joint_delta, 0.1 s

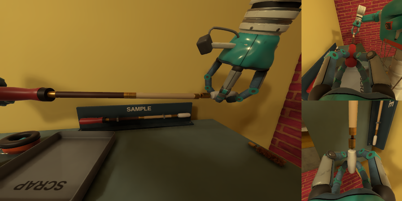R joints 71 65 -49 139 76 -100 134, 383 -222 1048, 42 -2 -91, 61 -74 29, 24, tips 0 -18 122, 19 0 122, 0 19 122, -19 0 122. L joints 87 83 -119 99 29 73 173, 409 263 1061, -1 -100 3, -80 2 60, 21, tips 0 14 121, 16 0 122, 0 -20 123, -18 0 122. Torso joints 450. Base. Camera 169 -14 1094, 96 -14 -24, -15 -99 0

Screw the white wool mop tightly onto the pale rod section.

R505489496498499496507485t500530477i459500463m500459463r541500461 L497498501500504502497485t498481487i465492469m494545457r542493463
